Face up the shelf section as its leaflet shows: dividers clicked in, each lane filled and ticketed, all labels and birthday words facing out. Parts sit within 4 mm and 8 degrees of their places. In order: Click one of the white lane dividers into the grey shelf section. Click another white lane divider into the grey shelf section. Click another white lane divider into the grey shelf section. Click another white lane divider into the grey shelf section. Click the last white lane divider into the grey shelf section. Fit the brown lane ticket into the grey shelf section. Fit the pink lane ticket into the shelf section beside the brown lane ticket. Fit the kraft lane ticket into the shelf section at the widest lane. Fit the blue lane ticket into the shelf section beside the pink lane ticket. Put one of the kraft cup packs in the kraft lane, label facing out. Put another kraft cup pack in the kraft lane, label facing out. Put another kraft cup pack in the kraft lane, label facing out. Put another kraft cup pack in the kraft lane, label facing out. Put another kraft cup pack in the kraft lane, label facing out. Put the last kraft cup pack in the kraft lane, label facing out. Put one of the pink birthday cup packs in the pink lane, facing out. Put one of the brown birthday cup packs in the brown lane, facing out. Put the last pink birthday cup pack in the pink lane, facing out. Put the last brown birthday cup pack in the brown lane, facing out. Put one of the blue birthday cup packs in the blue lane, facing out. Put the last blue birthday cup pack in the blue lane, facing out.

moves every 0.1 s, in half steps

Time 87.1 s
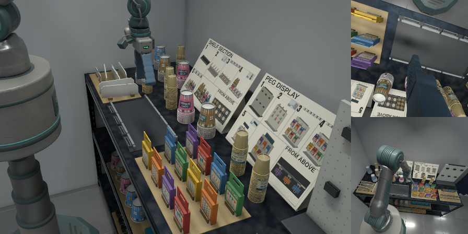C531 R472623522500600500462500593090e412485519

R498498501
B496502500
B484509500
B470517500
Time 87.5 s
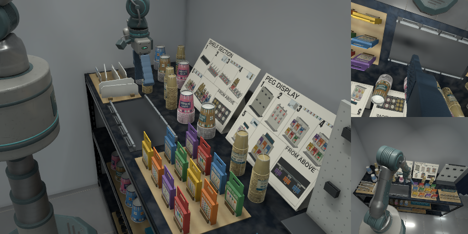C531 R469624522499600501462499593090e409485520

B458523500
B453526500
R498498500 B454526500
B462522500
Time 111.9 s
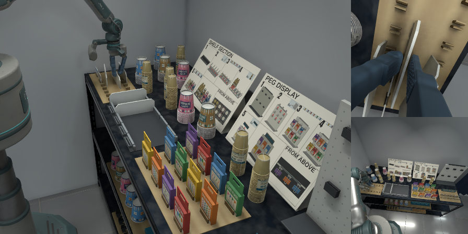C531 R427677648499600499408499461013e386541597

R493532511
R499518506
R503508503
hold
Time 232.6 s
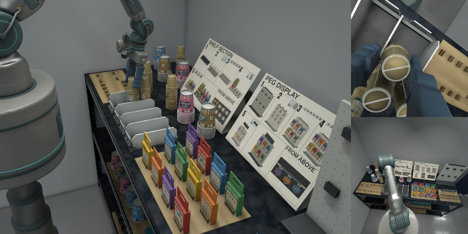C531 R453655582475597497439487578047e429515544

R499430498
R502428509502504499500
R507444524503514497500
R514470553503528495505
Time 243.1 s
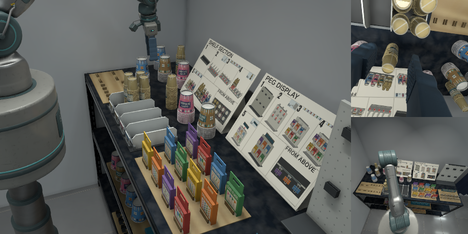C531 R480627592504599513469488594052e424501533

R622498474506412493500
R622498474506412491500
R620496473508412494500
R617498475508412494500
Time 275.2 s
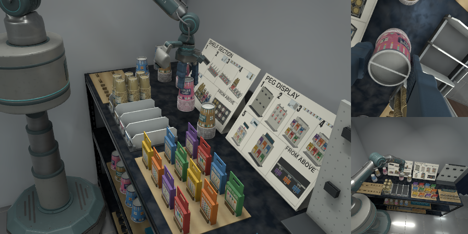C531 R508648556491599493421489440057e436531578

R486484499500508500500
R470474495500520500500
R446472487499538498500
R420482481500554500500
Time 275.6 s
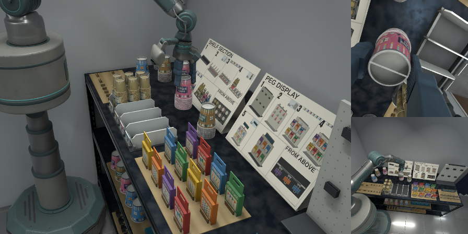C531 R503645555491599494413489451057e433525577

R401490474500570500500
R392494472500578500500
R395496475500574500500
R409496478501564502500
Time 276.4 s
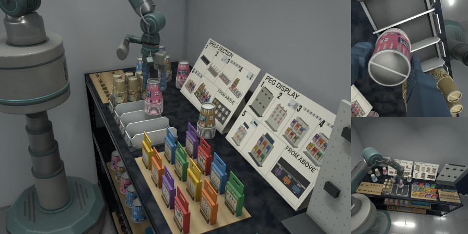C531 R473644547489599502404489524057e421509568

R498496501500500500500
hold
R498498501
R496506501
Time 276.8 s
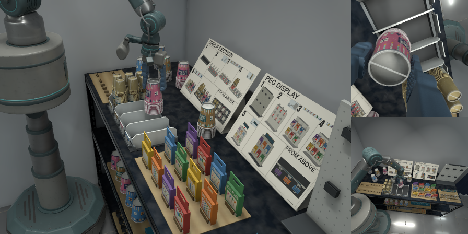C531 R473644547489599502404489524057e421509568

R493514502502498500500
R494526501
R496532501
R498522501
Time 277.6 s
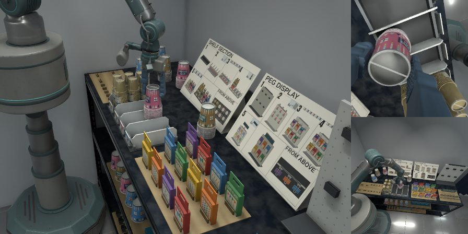C531 R473651547489599503404488523057e423513567

R498514501498502500500
R500532502
R498542501
R498540501
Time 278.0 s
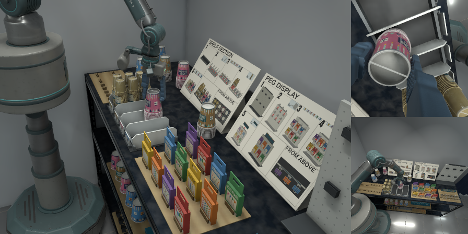C531 R473656547488599502404488524057e426517567

R496532501
R496524501
R498516501
R498510501
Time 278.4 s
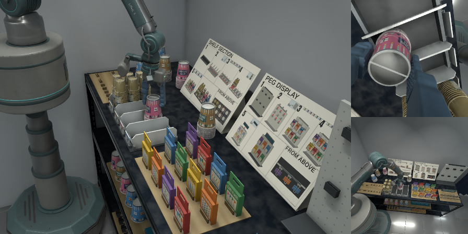C531 R473662547488599502404488524057e428521566

hold
hold
R498500501500500500507
hold
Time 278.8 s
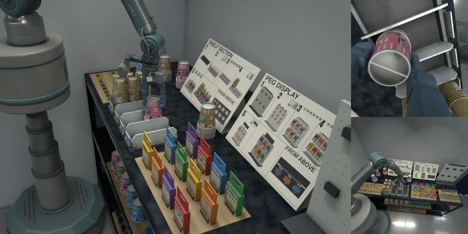C531 R473663547489599502404488524058e428521566

hold
hold
R498494501
R498482501
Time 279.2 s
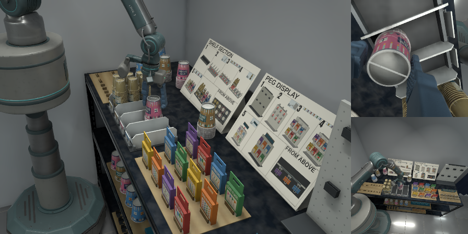C531 R473663547489599502404488524064e428521566

R498464501
R498436500
R502418499500496500500
R523418491498484501500
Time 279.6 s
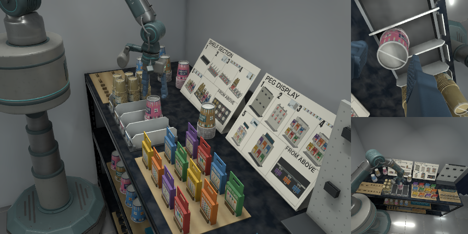C531 R474650547489599502403489522064e424514567

R548436481496472501506
R579464470491456502500
R602486461487442501500
R615496458486434499500
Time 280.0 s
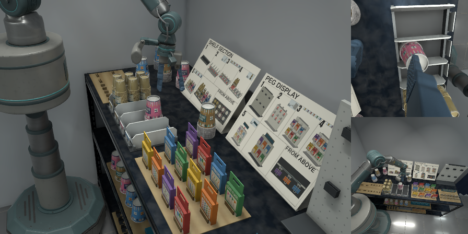C531 R491644540489599492401488490070e427517569

R617498456486432497500
R617498456487432495500
R617500456487432493500
R613512459490436491500
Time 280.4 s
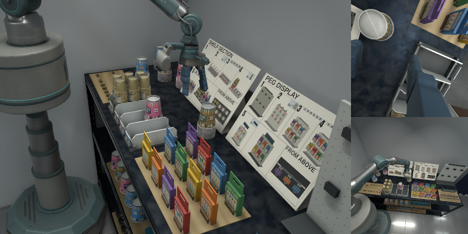C531 R515644531498598481417488446070e435533569

R599526464490444489500
R572534474492458492500
R545530484496474493500
R520516494497488495500
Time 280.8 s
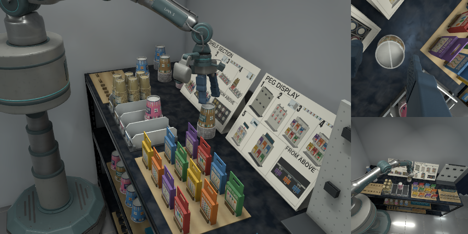C531 R529651526506597478433488427070e440550567

R504504499499496496500
hold
hold
hold
hold
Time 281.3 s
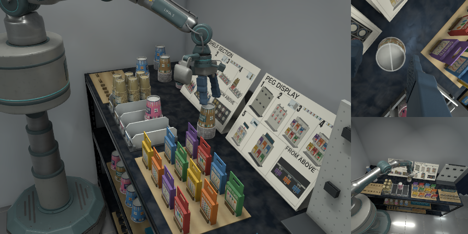C531 R529651526508597478433489426070e440551567

R496498501
R494498501
hold
hold
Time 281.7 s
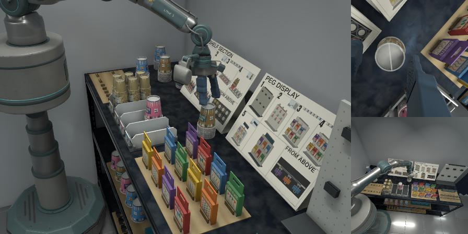C531 R529651526508597478433489427070e440550567

hold
R498504500500496500500
R499516498500492500500
R497536497
R496548499
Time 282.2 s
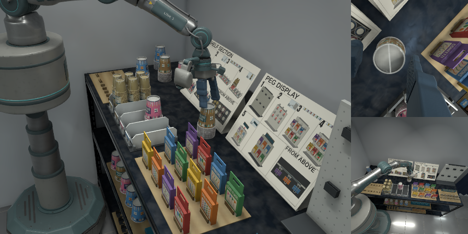C531 R529655525508597478436489424070e441553567

R496546501
R498532501
R497518503
R499508504
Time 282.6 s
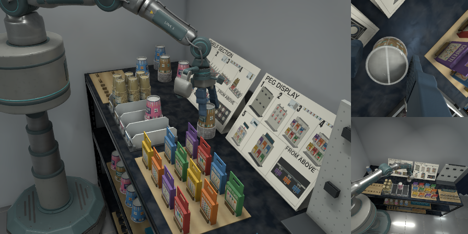C531 R529663525508597478436489424070e441559566

R499500504
hold
hold
R496496501498498500486
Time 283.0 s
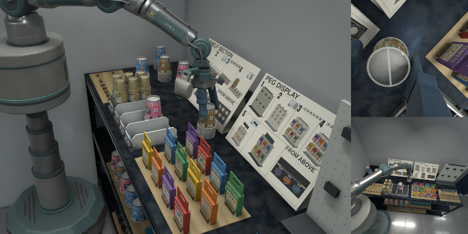C531 R530664525509597478436489424070e441560567

hold
R495496503500500500500
hold
R496490501
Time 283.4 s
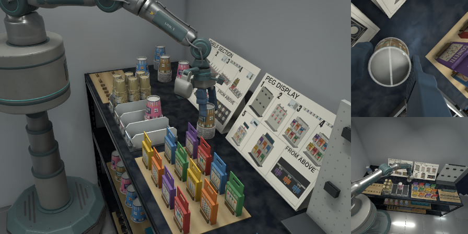C531 R530664526508597478436488424058e441560567

R498478501500500500497
R498454501
R496432501
R496426501500500498496
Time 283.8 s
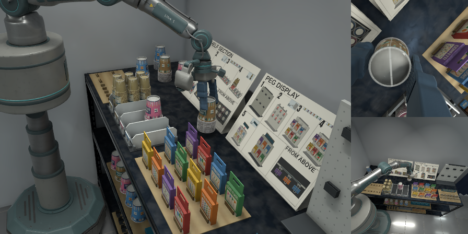C531 R530654525509597478436488424057e441554567

R496440501500500500509
R496464501
R498482501500500500490
R496494501500500500509
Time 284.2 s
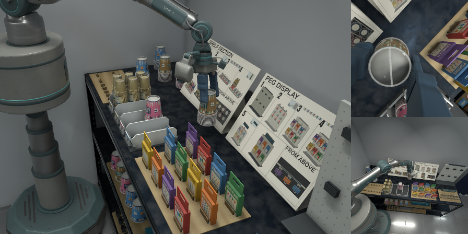C531 R530648526509597478436489424057e440549567

hold
hold
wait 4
R495494503
hold
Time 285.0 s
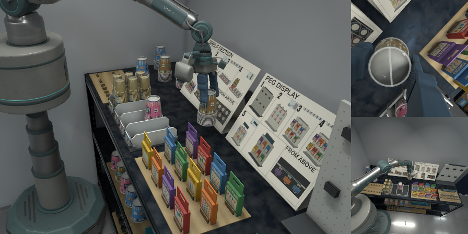C531 R530648525508597478436488424057e440549567

hold
hold
R486482507
R470464515
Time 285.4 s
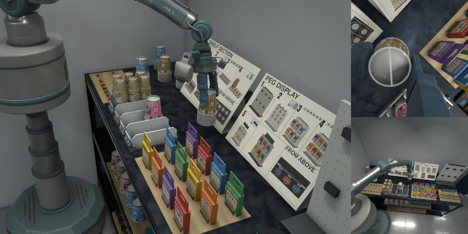C531 R529648526508597478436488424057e439547567

R444434530500502498500
R420414542500504500500
R401404552500504500500
R391410558501504502500
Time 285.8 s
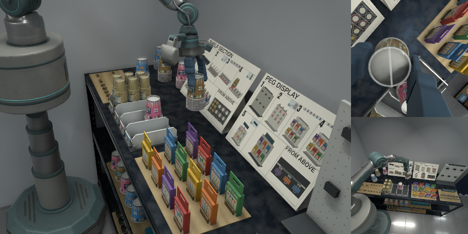C531 R515632533510597477435489425057e430520572

R387436559501504502500
R387462559501504502500
R387484559501504502500
R387492559501504502500
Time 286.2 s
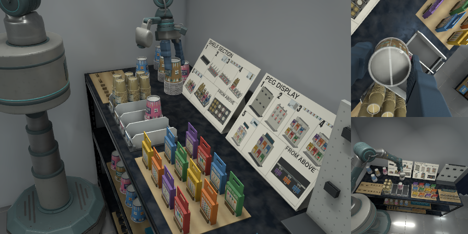C531 R493623545510597477433489427057e416499579

R389498558501504502500
R394504557501504502500
R410518548500504502500
R432532535
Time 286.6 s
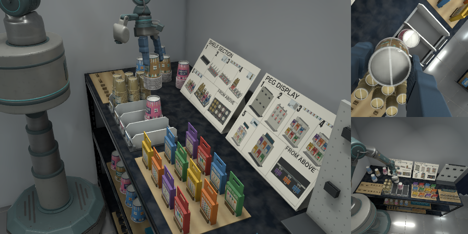C531 R473625556509597477431489429057e406490584

R462538522501502502500
R481532510
R493516502
hold
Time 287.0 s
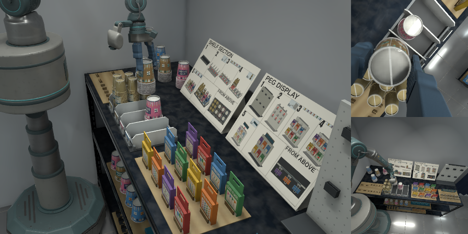C531 R468632559507597478430489429057e408491585

hold
R496504501
R496514499
R496530499
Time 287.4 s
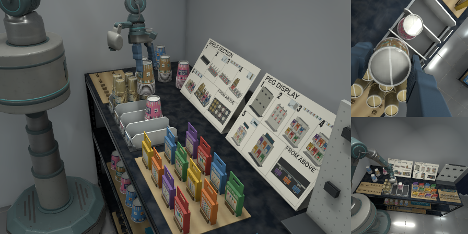C531 R467633559507597478430489429057e409492584

R498544500
R498556501
R498560501
R497554503
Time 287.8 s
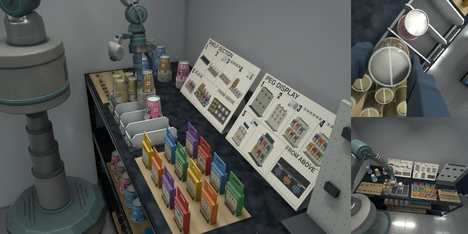C531 R468644559507597478430489429057e416499583

R495544503
R498524501
hold
hold
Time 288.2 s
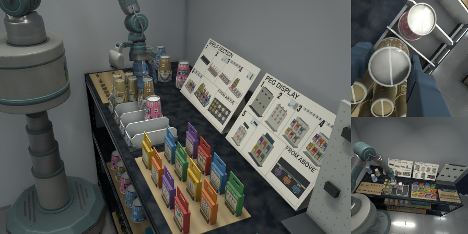C531 R468651559507597477430489429057e420503582

hold
R498514501500502500500
R498530501
R498542501
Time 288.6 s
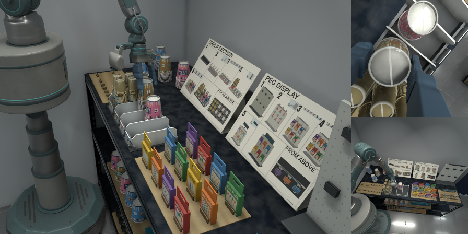C531 R468654559507597477430489430057e422505582

R496540501
R496532501
R498524501
R498516501
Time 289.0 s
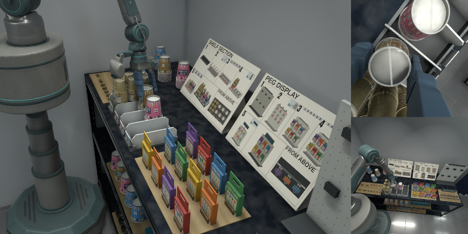C531 R468661559507597477430489430057e426511581

R498510501
hold
hold
hold
R496498501500500500510
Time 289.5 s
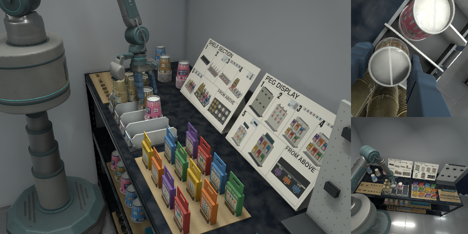C531 R468663559507597477430489430057e427512581

R496498501500500500507
hold
hold
R498490500
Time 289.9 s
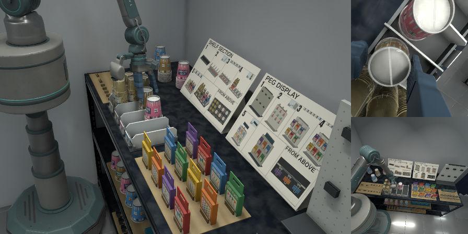C531 R467663559507597477430489430064e427512581

R498476500
R496454501
R496428501
R500418510
